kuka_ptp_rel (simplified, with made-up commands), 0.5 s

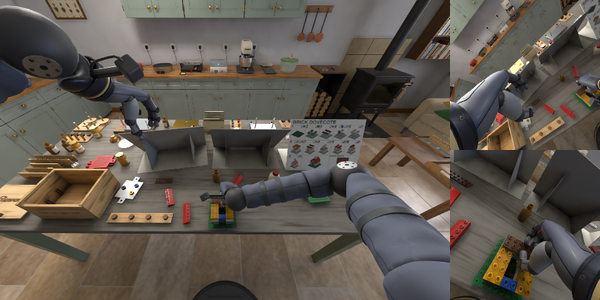R joints 71 21 -111 104 23 -66 109, 482 13 80, 1 16 -99, 100 4 2, 9, tips 18 28 107, 18 61 108, 6 43 74, -10 40 66, -21 39 60. L joints 120 60 -87 123 88 -85 56, 459 204 483, 0 0 -100, -99 14 0, 43, tips 15 -18 124, 23 -76 125, 6 -76 125, -10 -40 66, -21 -40 59. Torso joints 794. Base. Head 0 43. Camera 133 0 711, 73 0 -68, 0 -100 0

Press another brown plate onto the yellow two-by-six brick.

R: PTP_REL {A1 -2.04, A2 -0.61, A3 -0.34, A4 -2.80, A5 -1.61, A6 1.70, A7 0.00}
R: GRIP(0.0)
R: SET_thumb({thumb_x 0.1, thumb_y 5.4, thumb_z -0.2})
R: SET_index({index_x 0.2, index_y -5.8, index_z 0.6})
L: PTP_REL {A1 -0.29, A2 -0.17, A3 -0.19, A4 -0.58, A5 -0.18, A6 0.25, A7 -0.39}
L: GRIP(43.1)
